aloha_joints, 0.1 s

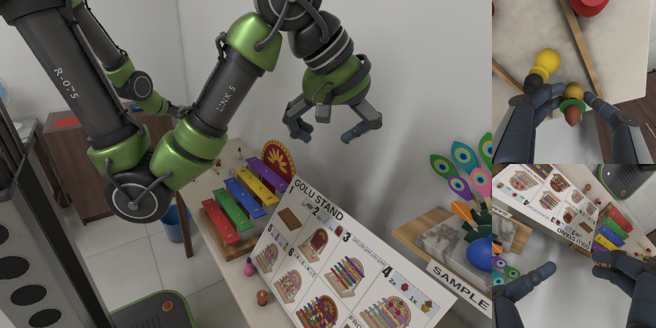R joints 28 9 139 2 -103 -152, 461 -369 471, 25 23 -94, -67 74 0, 46, tips 0 -32 129, 12 31 130, -12 31 130. L joints 33 22 38 -44 -75 -39, 432 554 27, 13 23 -96, -87 50 1, 24, tips 0 21 145, 12 -21 147, -12 -20 146. Torso joints 817. Base. Camera 144 -664 666, 41 76 -51, 88 -48 -1
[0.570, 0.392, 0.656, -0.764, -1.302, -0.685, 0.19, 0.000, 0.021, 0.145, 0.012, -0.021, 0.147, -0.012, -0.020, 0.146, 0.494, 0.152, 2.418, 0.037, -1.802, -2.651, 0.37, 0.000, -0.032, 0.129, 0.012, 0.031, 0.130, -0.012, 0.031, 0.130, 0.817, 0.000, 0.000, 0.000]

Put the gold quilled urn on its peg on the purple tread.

[0.570, 0.387, 0.669, -0.762, -1.308, -0.691, 0.07, 0.000, 0.010, 0.142, 0.012, -0.013, 0.144, -0.012, -0.012, 0.144, 0.494, 0.152, 2.418, 0.037, -1.802, -2.651, 0.37, 0.000, -0.032, 0.130, 0.012, 0.031, 0.130, -0.012, 0.031, 0.130, 0.817, 0.000, 0.000, 0.000]
